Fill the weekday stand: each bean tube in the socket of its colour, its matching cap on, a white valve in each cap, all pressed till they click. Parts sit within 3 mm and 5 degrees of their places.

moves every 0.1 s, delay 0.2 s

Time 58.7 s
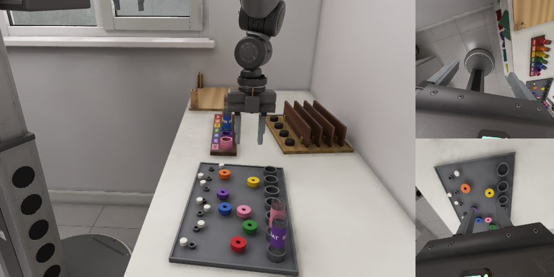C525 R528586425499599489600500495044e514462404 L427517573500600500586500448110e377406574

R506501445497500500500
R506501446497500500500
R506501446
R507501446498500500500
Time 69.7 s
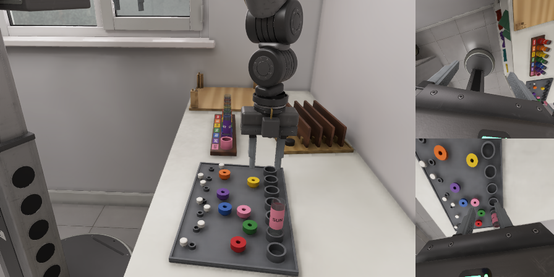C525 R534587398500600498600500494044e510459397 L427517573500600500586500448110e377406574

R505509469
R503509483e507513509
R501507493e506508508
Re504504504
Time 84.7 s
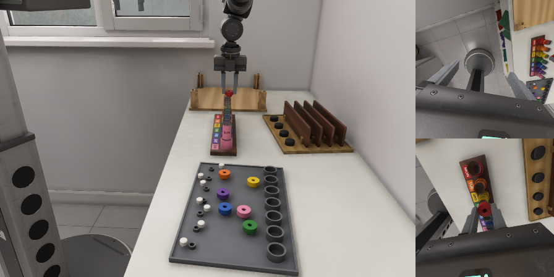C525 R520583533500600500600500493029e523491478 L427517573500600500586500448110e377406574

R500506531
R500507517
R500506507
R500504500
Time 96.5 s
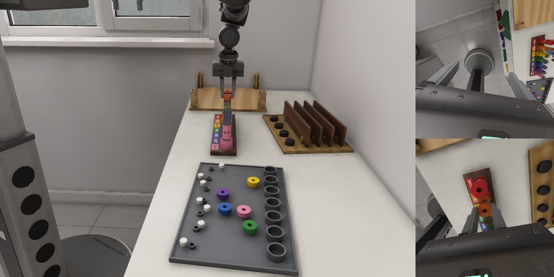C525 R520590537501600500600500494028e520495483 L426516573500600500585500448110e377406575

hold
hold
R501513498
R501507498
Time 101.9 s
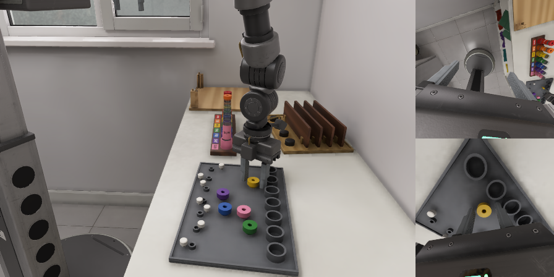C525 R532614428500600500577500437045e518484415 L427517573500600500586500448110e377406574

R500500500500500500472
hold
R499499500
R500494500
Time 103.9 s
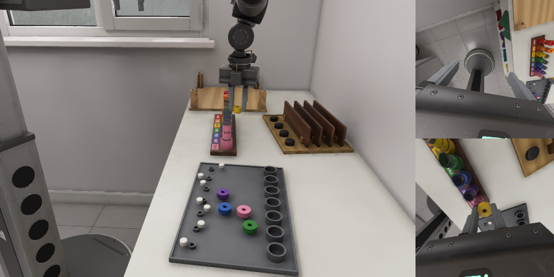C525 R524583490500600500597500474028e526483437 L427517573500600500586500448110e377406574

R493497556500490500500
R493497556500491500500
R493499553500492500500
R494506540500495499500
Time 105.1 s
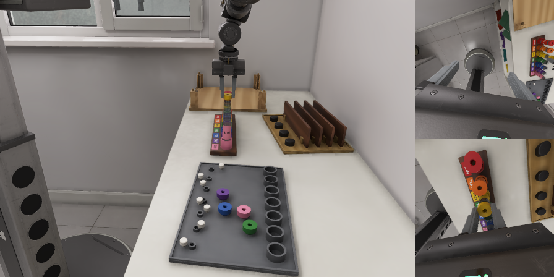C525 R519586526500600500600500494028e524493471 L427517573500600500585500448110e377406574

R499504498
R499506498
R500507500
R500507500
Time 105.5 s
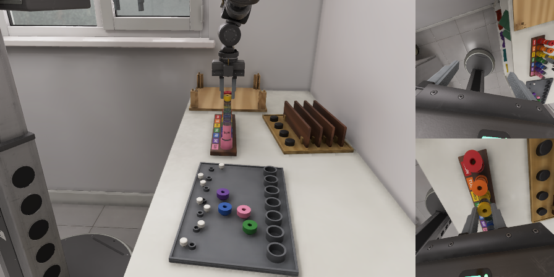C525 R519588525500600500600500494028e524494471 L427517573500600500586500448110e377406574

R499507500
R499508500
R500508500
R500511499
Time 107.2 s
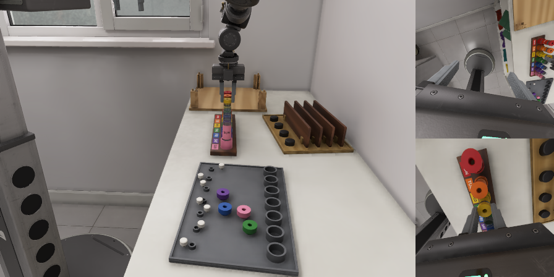C525 R519591525500600500600500494035e523494471 L427517573500600500586500448110e377406574

R499498500
R499491500
R500484498
R501480487500499500500
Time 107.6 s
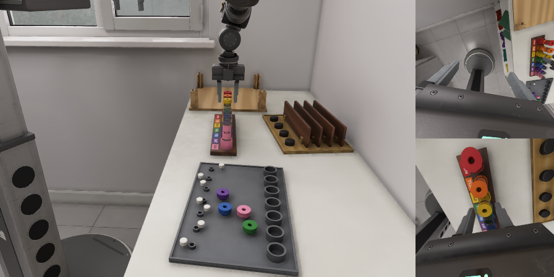C525 R519590525500600500600500494045e524494471 L427517573500600500586500448110e377406574

R501482474
R501491458500498500500
R501499448500497500500
R502504442500496500500
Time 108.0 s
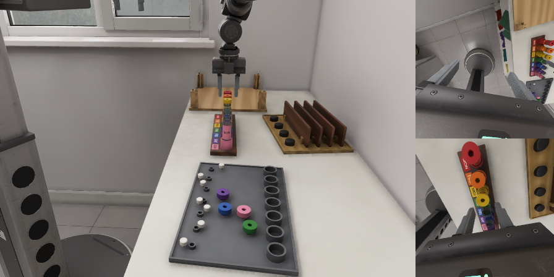C525 R519583518500600500600500495045e526489461 L427517573500600500586500448110e377406574

R502505443500495501500
R501505443500495501500
R501505444500495500500
R501505443500495500500
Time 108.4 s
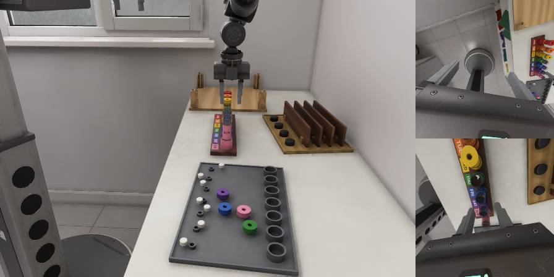C525 R520584495500600500600500502045e526485439 L427517573500600500585500448110e377406574

R501505444500494500500
R502506444500494500500
R502508444500494500500
R501511444500494500500
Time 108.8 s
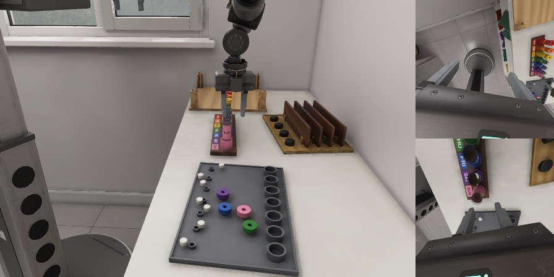C525 R521586471500600500600500510045e522478421 L427517573500600500586500448110e377406574

R502512445500494500500
R502513444500494500500
R502513446500495500500
R501513445500495500500
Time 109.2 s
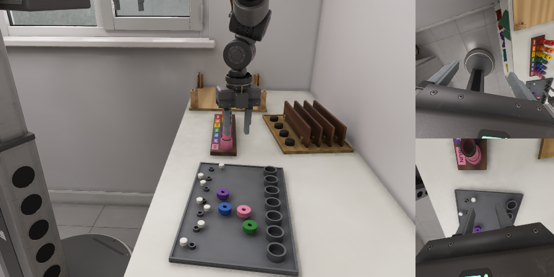C525 R522591448500600500598500518045e518471410 L427517573500600500586500448110e377406574

R501513445500494500500
R501513445500494500500
R502513446500495500500
R502513446500496500500
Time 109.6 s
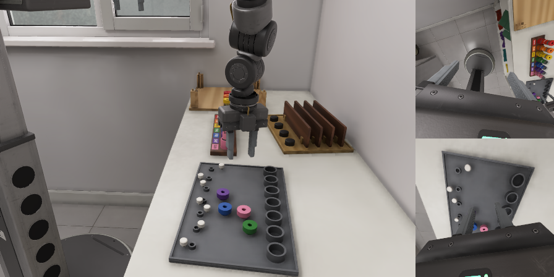C525 R523597425500600500596500526045e515467406 L427517573500600500586500448110e377406574

R501513446500496500500
R501514445500496500500
R501514448500497500500
R501515458500498499500
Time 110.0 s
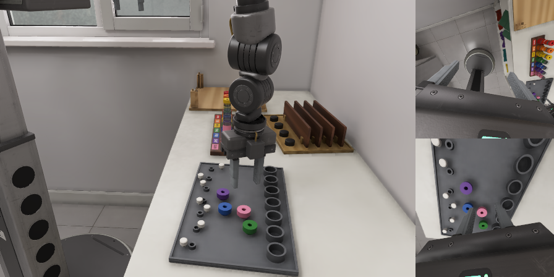C525 R524602402499600500595501533045e515471405 L427517573500600500586500448110e377406574

R501514471
R500512484500499500500
R500507494
R500503499
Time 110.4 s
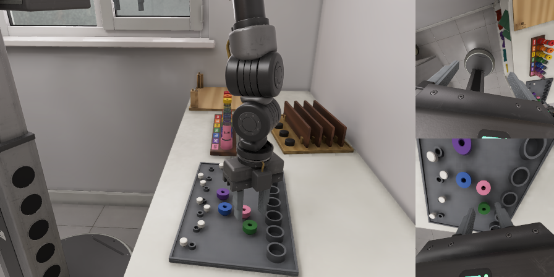C525 R524608386500600500594500535045e515480407 L427517573500600500586500448110e377406574

R499501500
hold
hold
R500503500
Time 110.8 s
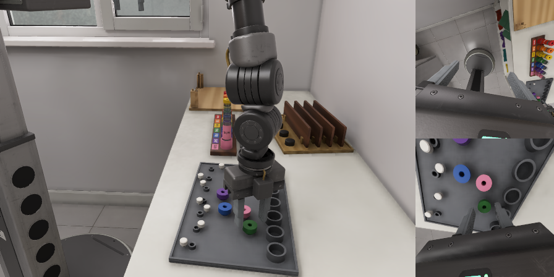C525 R524610385500600500593500536045e515481407 L427517573500600500586500448110e377406574

R500506500
R499508500
R500508500
R499506500
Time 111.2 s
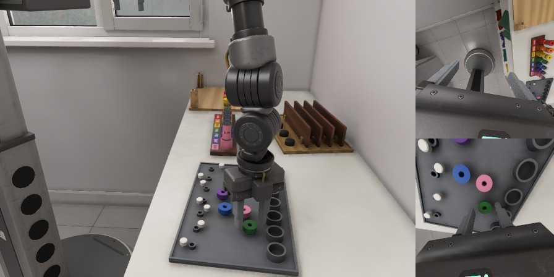C525 R524612385500600500593500536045e514484407 L427517573500600500586500448110e377406574

R500503500
hold
hold
R499500500500500499460
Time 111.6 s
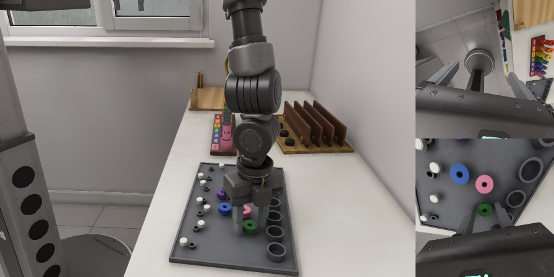C525 R524614385500600500593500536045e514486408 L427517573500600500586500448110e377406574

R499500500500500499460
R499500500500500500460
R500500500500500500461
hold
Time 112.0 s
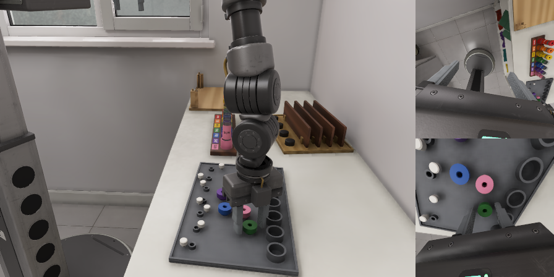C525 R524614385500600500593500536032e514486408 L427517573500600500586500448110e377406574

hold
R500499500
R500494500
R500487503
R500477513500501500500
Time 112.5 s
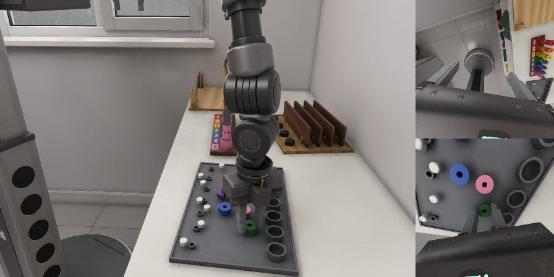C525 R524614385500600500593500536029e514485408 L427517573500600500586500448110e377406574

R499472527
R498474542500503501500
R497480552500504501500
R497484556500504500500
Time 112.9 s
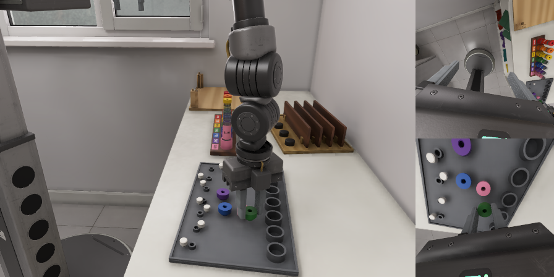C525 R524604392501600500594500534029e515472405 L427517573500600500586500448110e377406574

R498486556500504500500
R498486555500505501500
R498486555500506501500
R498486556500506500500
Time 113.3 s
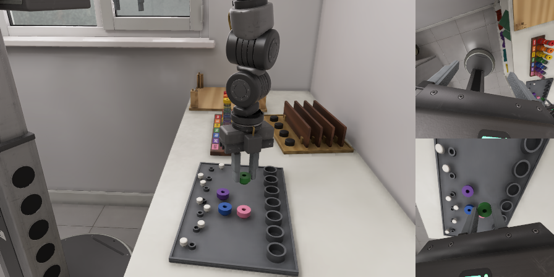C525 R523598416500600500596500528029e515466405 L427517573500600500586500448110e377406574

R497486557500506500500
R497486557500507500500
R498486557500507500500
R498486556500506500500
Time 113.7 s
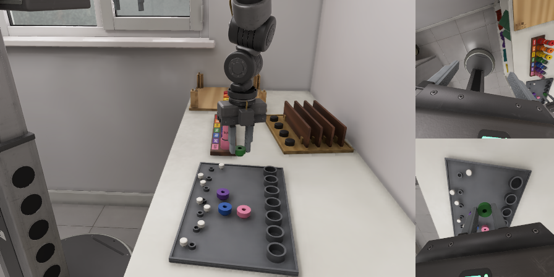C525 R522591439500600500598500520029e517469408 L427517573500600500586500448110e377406574

R498486556500506500500
R497488556500507500500e512520531
R497490557500507500500e513520538
R498492558500506500500
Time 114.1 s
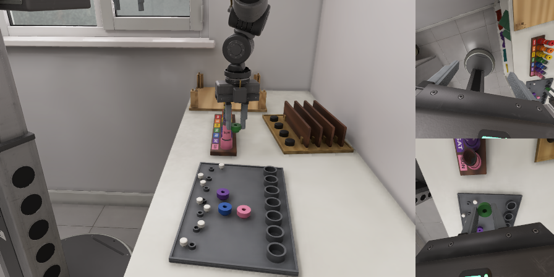C525 R521586463500600500600500510029e521477418 L427517573500600500586500448110e377406574

R498495557500505500500
R498496557500505500500
R497496557500505500500
R497496558500505500500
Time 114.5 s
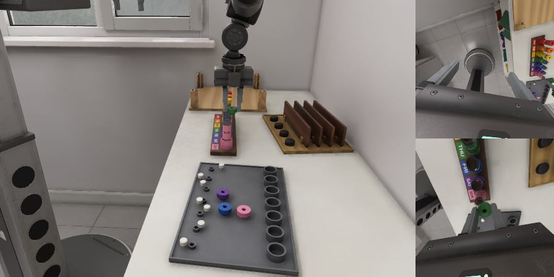C525 R520583487500600500600500501029e525485436 L427517573500600500586500448110e377406574

R498498554500504500500
R498505541
R498512526500501500500
R499512512
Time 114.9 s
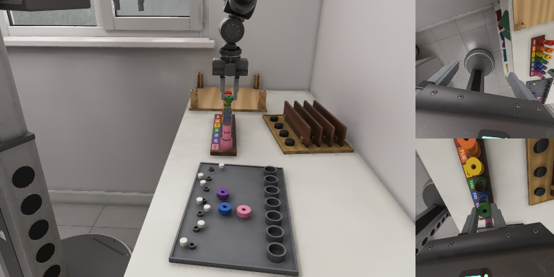C525 R519582510500600500600500495029e526491456 L427517573500600500586500448110e377406574

R500508503
R500504499
hold
R500500500
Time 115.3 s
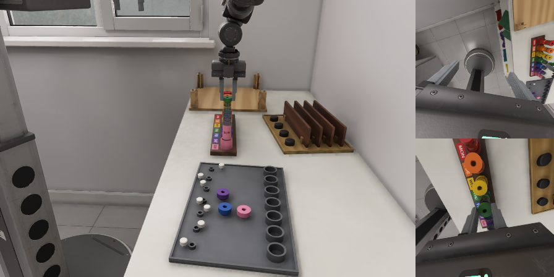C525 R518586514500600500600500494029e525494459 L427517573500600500586500448110e377406574

hold
hold
R500502500
R500504499e501497502
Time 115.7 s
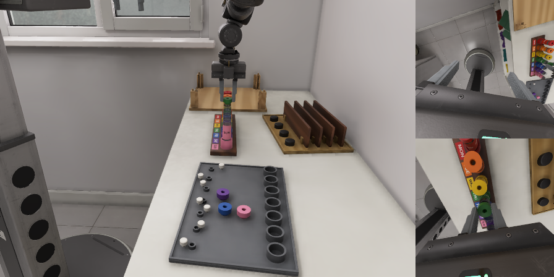C525 R518586514500600500600500494029e525494459 L427517573500600500586500448110e377406574

R500506499e500499502
R500506500
R500507500
R500508500
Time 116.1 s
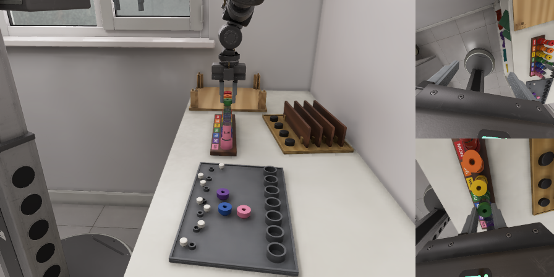C525 R519588514500600500600500494029e525494460 L427517573500600500586500448110e377405574

R500508500
R500508500
R500511500500500499500
R500513500
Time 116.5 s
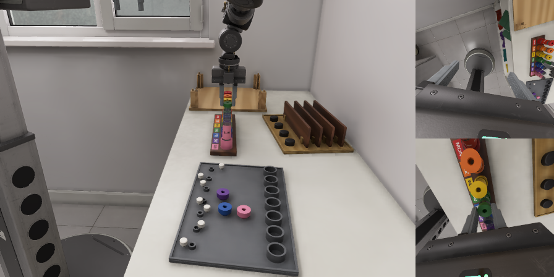C525 R519590514499600500600501494029e524495460 L427517573500600500586500448110e377405575

R501516499
R501518499
hold
hold
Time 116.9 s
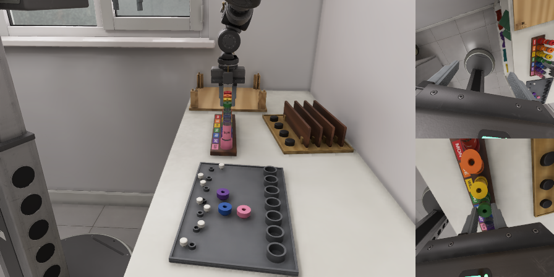C525 R519591515501600501600499494029e524496460 L426517573500600500586500448110e377406575

hold
R500507498
R500501498499500501517
R501500498
hold
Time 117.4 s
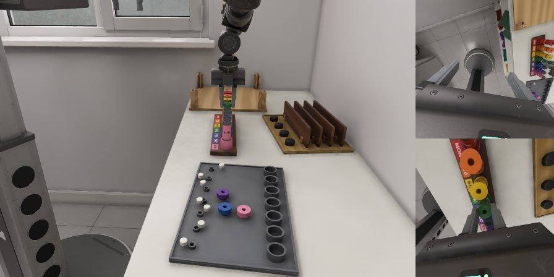C525 R518591515501600501600499494028e524496460 L426517573500600500586500448110e377406574

R499500499
R498497500
R499491500
R500484499
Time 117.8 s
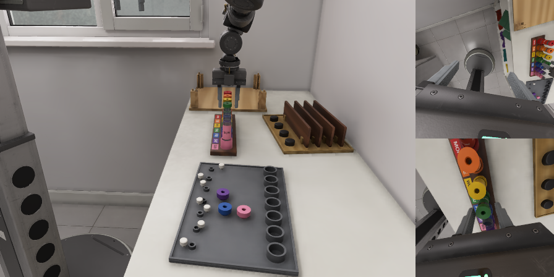C525 R519592514500600500600500494045e524495460 L427517573500600500586500448110e377405574

R500479491500499500500
R499480479500498500500
R497488462500495500500
R496498450500493500500
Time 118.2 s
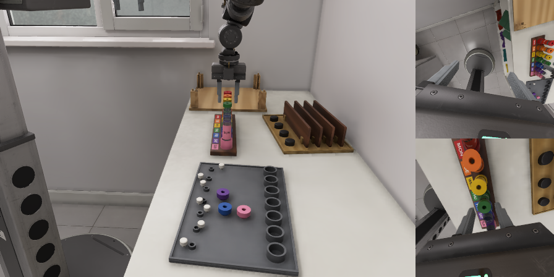C525 R519585512500600500600500495045e526491455 L427517573500600500586500448110e377405574

R495504444500492500500
R496506443500490500500
R496506443500489500500
R496506444500489500500
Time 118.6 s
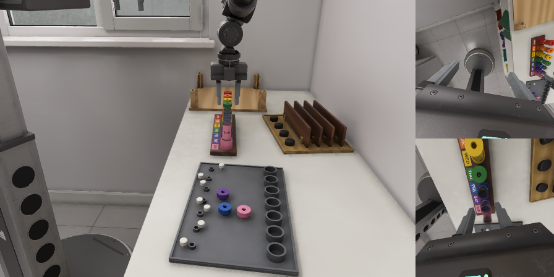C525 R517584491500600500600500505045e525486436 L427517573500600500585500448110e377405574

R495507444500488501500
R495509445500487501500
R496512444500487500500
R496514445500488500500
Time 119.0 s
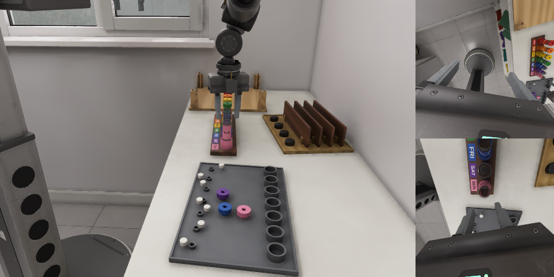C525 R516587468500600500597500522045e521478418 L427517573500600500586500448110e377406575

R497515446500488500500
R496516446501487500500
R496516446501488500500
R496516446500489500500
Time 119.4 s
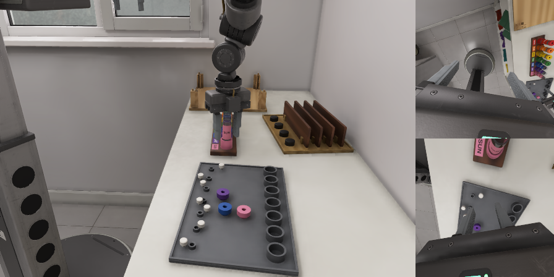C525 R514593445500600500592500540045e517471409 L427517573500600500586500448110e377406574

R497516446500489500500
R496516447500490500500
R496516447500491500500
R496516450500493500500
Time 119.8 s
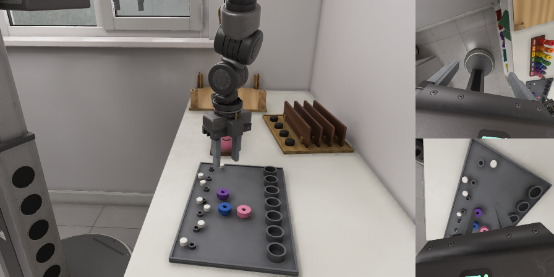C525 R513600422500600500584500554045e516469406 L427517573500600500586500448110e377405574

R497516459500495499500
R498516472500497499500
R498513485
R499508494
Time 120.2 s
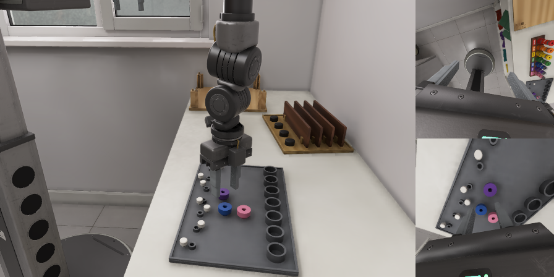C525 R512607403500600500579500562045e515475406 L427517573500600500586500448110e377405574

R500503500500500500500
hold
R500500501
hold
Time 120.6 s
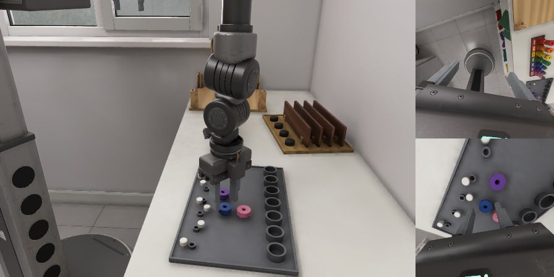C525 R512610400500600500578500562045e515477407 L427517573500600500586500448110e377405574

hold
R501503500
R501506501
R501509501
R500509501
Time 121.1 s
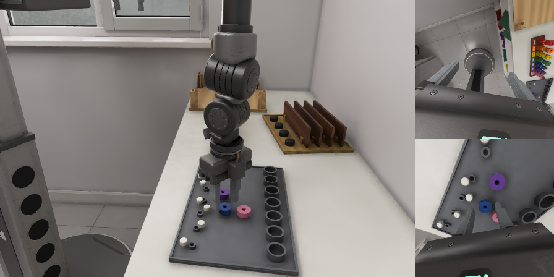C525 R512611400500600500578500562045e515479407 L427517573500600500586500448110e377406574

R500506500
hold
hold
R500500500500500500460
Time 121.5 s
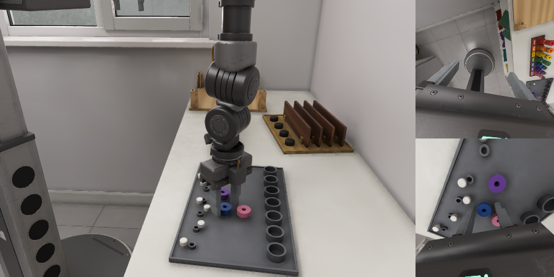C525 R512614401500600500578500562045e515481408 L427517573500600500585500448110e377405574

R500500500500500500460
R500500500500500500460
R500500500500500500469
R500499500
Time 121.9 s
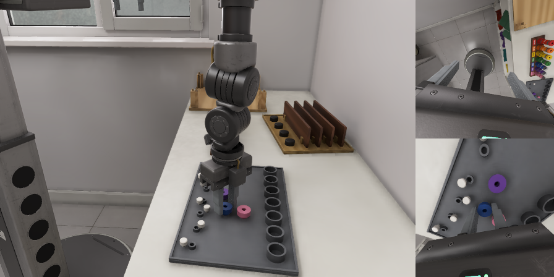C525 R512614401500600500578500562030e515481408 L427517573500600500586500448110e377406574

R499495500
R500489500
R500478503
R500469509500501500500
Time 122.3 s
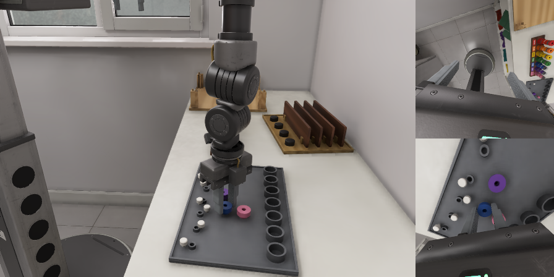C525 R512612401500600500578500562030e515479407 L427517573500600500586500448110e377406574

R501470524500503500500
R502476540500506500500
R503481549500508500500
R504483552500509500500
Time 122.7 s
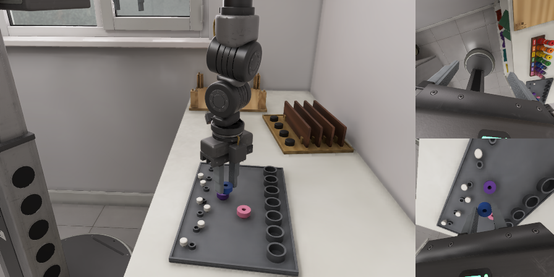C525 R512600410500600500581500559030e515468405 L427517573500600500586500448110e377406574

R503485553500511501500
R503486552500512501500
R503486553500512500500
R503486553500513500500
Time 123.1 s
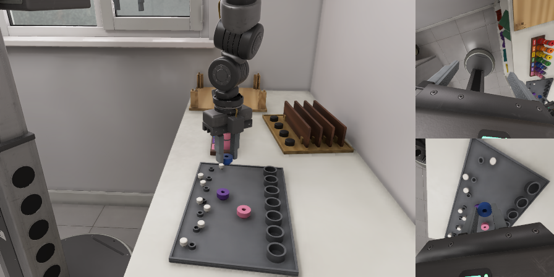C525 R514594432500600500589500546030e516466406 L427517573500600500586500448110e377406574

R503485553500513500500
R503486552500513500500
R504487552500513500500
R503488552500513500500e512519529
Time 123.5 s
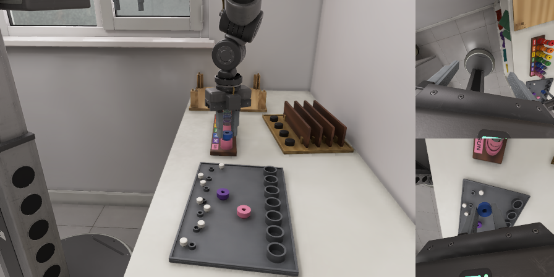C525 R515588454500600500596500528030e519472411 L427517573500600500586500448110e377405574

R503490553500513500500e512521535
R504491556500513500500e512521540
R503493556499512500500e511522544
R503495554500510500500e509518545
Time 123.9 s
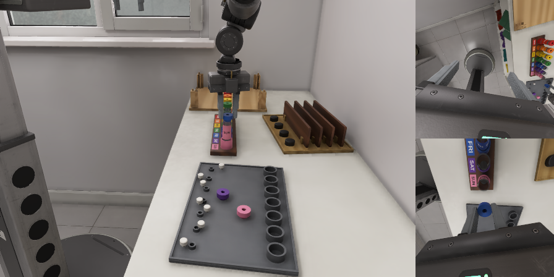C525 R516583476500600500599500510030e523481425 L427517573500600500585500448110e377405574

R503496553500509500500
R503499549500508500500
R502506535500505500500
R501511521
